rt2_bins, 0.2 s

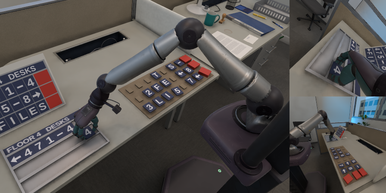R 380 544 21, 0 0 -100, -22 97 0, 39, tips 15 20 124, 24 74 125, 6 74 125, -10 43 56, -22 42 51. Base. Camera -141 657 794, 56 -41 -72, -49 -86 10

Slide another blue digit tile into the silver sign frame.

0 129 128 128 128 128 128 190 128 129 127 128 128 128 128 128 127 128 128 128 128 128 128 128 128 128
